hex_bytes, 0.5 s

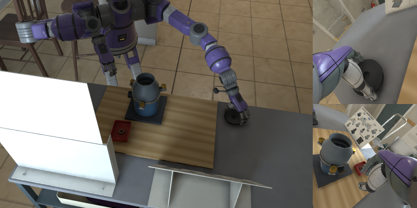R -211 903 979, 3 100 0, 42 -1 -91, 27, tips 15 26 124, 24 68 125, 6 68 125, -10 40 66. L 406 1129 881, 0 100 0, -67 0 74, 92, tips 15 9 124, 21 -97 125, 3 -99 125, -12 -92 122. Base. Camera 1148, 0 76 65, 100 -1 0

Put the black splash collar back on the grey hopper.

77B8017978257D2689BA48008008008008008008008008008008008008047FC7ED800800800329800800800800800800800800800800800800800800800
